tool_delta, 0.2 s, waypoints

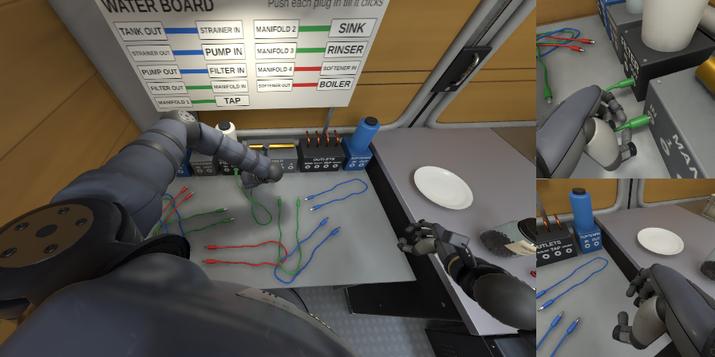R 373 497 162, -35 86 36, 72 0 69, 14, tips 17 26 107, 17 67 107, 6 44 74, -10 40 66, -22 39 60. L -67 665 487, 11 86 51, 99 -15 4, 5, tips 17 -32 106, 18 -61 108, 6 -44 66, -10 -42 58, -22 -41 53. Base. Head 25 54. Camera 701, 0 81 58, 100 0 0

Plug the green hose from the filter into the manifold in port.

R500500500500500500499t500500500i500500500m500500500r499500500l501500500 L500500501500500500495t501495501i501505500m500500509r500501508l501502507 B500500500 E499500
